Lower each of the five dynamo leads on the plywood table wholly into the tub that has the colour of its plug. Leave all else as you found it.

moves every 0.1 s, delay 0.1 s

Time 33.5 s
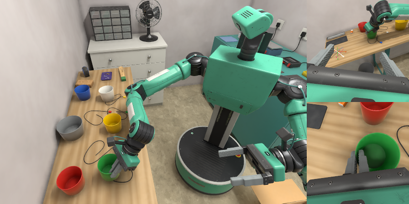C540 R460657329446577466446500584006e477641436 L552615314404527501511537592110e667669324

R501495500
R501490499
R501486492
R501485483
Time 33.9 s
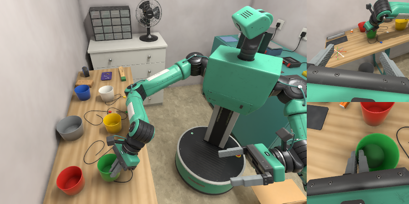C540 R460655328446577466446500584005e477640436 L552615314404527501511537592110e667669324

R502490474
R502495469
R502498467
R502499469499500501500
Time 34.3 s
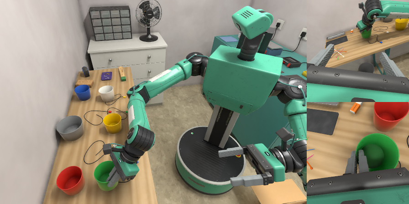C540 R461652316446577466446500584005e481636426 L552615314404527501511537592110e667669324

R502504478
R501510488
R500512496
R500510499
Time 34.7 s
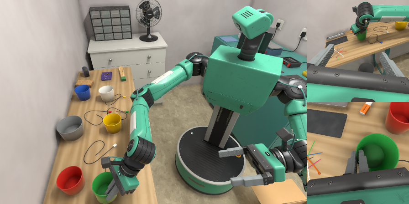C540 R461655308446577466446500584005e487635418 L552615314404527501511537592110e667668324

R500505501
hold
hold
hold
R500502501500500499516
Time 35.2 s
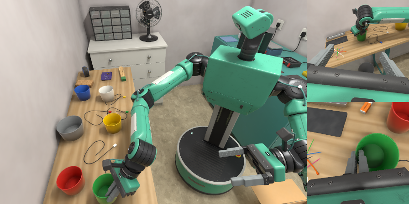C540 R461657308445576466446499584005e488636417 L552615314404527501511537592110e667669324

hold
hold
R500499502
R501496502
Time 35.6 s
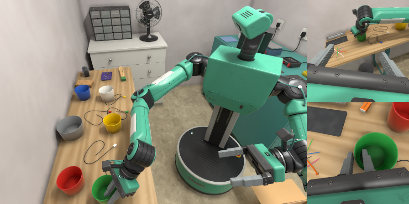C540 R461658307446577466446500584021e488636417 L552615314404527501511537592110e667669324

R501491502
R502483502
R504475503
R504473504
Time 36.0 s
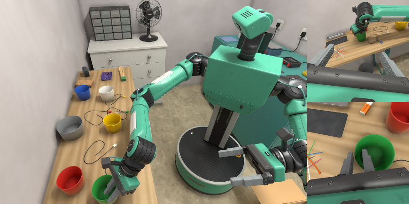C540 R461653308446577466446500584021e487635417 L552615314404527501511537592110e667668324

R503479503
R502488502
hold
hold
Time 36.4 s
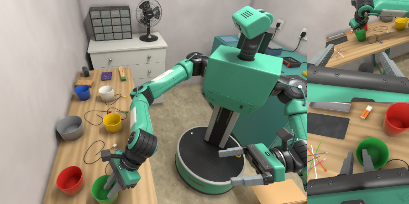C540 R463646309446577466446500584021e487631417 L552615314404527501511537592110e667669324

hold
hold
hold
R501498502
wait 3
Re500496500
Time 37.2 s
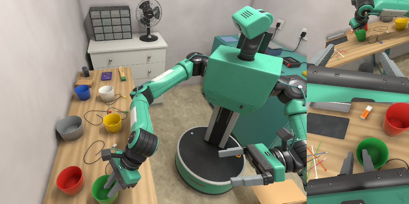C540 R463646309446577466446500584021e487631417 L552615314404527501511537592110e667669324

Re497487502
Re495480504
Re495475504
Re496475504
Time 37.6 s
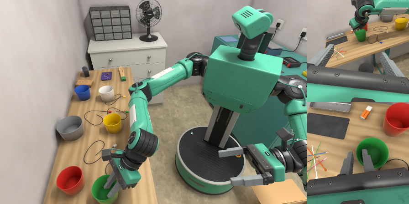C540 R463646309446577465446500584021e485626418 L552615314404527501511537592110e667668324

Re497476503
R500499502e499481501 Le499500500
R500500502500500500500e500485499
Re501494498
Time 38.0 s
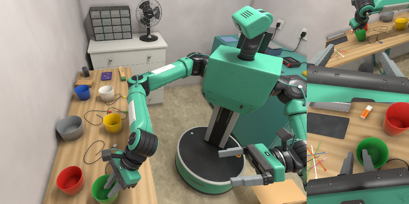C540 R463646309446577466446500584021e484617420 L552615314404527501511537592110e667668324

hold
hold
hold
R503499506500500500507
R507499513499499501500
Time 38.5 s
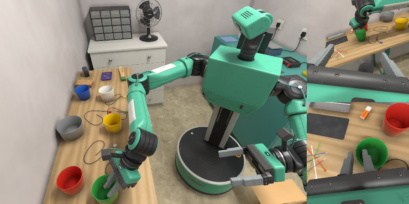C540 R463646309446577466446500584021e483615420 L552615314404527501511537592110e667669324

R513499523499498501500
R519499533499497501500
R523499541498497502500
R525500545498497502500
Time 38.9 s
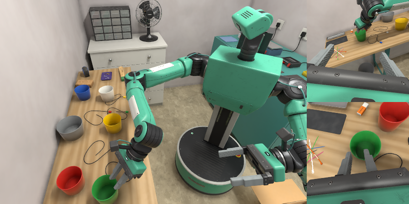C540 R467645316445576464445500583028e478616429 L552615314404527501512537592110e667669324

R526503546499497502500
R526507546499497502500e486503532
R526514545
R524519542500498501500
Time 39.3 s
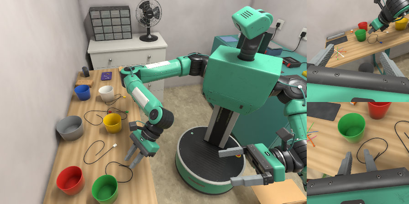C540 R478647337444572458440500580028e470617444 L552615314404527501512537592110e667668324

R521525537500498501500
R517525531
R513520522
R508512513
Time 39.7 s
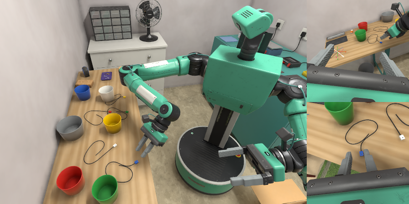C540 R487656352444570456438500579028e467622454 L552615314404527501512537592110e667668324

R504505506500500500500
R502501503
hold
hold
